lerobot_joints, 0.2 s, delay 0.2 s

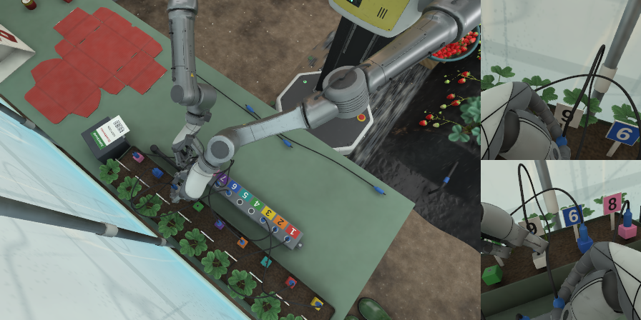R joints 79 47 -96 73 -140 23 -48, 813 -139 880, 32 65 -69, 87 -49 -6, 2, tips 17 37 123, 19 61 124, 7 49 67, -11 47 60. L joints 84 3 -102 32 55 -29 129, 908 -130 929, 32 -61 -72, -86 -50 5, 1, tips 18 -40 122, 19 -64 124, 7 -49 67, -11 -46 60. Torso joints 721. Base. Camera 932 191 1817, -23 -23 -95, -63 78 -3
{"right_j1.pos": 79.4, "right_j2.pos": 46.5, "right_j3.pos": -96.5, "right_j4.pos": 72.8, "right_j5.pos": -139.7, "right_j6.pos": 23.1, "right_j7.pos": -47.5, "right_grip.pos": 2, "right_thumb_x.pos": 17.4, "right_thumb_y.pos": 36.9, "right_thumb_z.pos": 122.5, "right_index_x.pos": 18.9, "right_index_y.pos": 60.9, "right_index_z.pos": 123.9, "right_middle_x.pos": 7.2, "right_middle_y.pos": 48.8, "right_middle_z.pos": 67.3, "right_ring_x.pos": -11.2, "right_ring_y.pos": 47.1, "right_ring_z.pos": 59.8, "left_j1.pos": 83.8, "left_j2.pos": 2.5, "left_j3.pos": -102.4, "left_j4.pos": 32.1, "left_j5.pos": 54.7, "left_j6.pos": -29.0, "left_j7.pos": 129.2, "left_grip.pos": 1, "left_thumb_x.pos": 17.8, "left_thumb_y.pos": -39.5, "left_thumb_z.pos": 122.4, "left_index_x.pos": 18.6, "left_index_y.pos": -63.7, "left_index_z.pos": 123.5, "left_middle_x.pos": 6.8, "left_middle_y.pos": -48.9, "left_middle_z.pos": 67.3, "left_ring_x.pos": -11.1, "left_ring_y.pos": -46.3, "left_ring_z.pos": 60.3, "t1.pos": 720.9, "forward.pos": 0.0, "left.pos": 0.0, "turn_left.pos": 0.0}

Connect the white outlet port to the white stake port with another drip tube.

{"right_j1.pos": 78.3, "right_j2.pos": 45.5, "right_j3.pos": -96.4, "right_j4.pos": 71.0, "right_j5.pos": -140.1, "right_j6.pos": 22.3, "right_j7.pos": -47.6, "right_grip.pos": 0, "right_thumb_x.pos": 18.9, "right_thumb_y.pos": 54.6, "right_thumb_z.pos": 115.8, "right_index_x.pos": 22.2, "right_index_y.pos": 44.4, "right_index_z.pos": 115.1, "right_middle_x.pos": 7.2, "right_middle_y.pos": 48.8, "right_middle_z.pos": 67.4, "right_ring_x.pos": -11.2, "right_ring_y.pos": 47.2, "right_ring_z.pos": 59.8, "left_j1.pos": 82.6, "left_j2.pos": -1.0, "left_j3.pos": -103.1, "left_j4.pos": 25.4, "left_j5.pos": 59.2, "left_j6.pos": -27.1, "left_j7.pos": 124.4, "left_grip.pos": 0, "left_thumb_x.pos": 19.9, "left_thumb_y.pos": -56.1, "left_thumb_z.pos": 115.2, "left_index_x.pos": 22.1, "left_index_y.pos": -47.7, "left_index_z.pos": 115.4, "left_middle_x.pos": 6.8, "left_middle_y.pos": -48.9, "left_middle_z.pos": 67.4, "left_ring_x.pos": -11.1, "left_ring_y.pos": -46.3, "left_ring_z.pos": 60.4, "t1.pos": 720.8, "forward.pos": 0.2, "left.pos": 0.0, "turn_left.pos": 0.0}
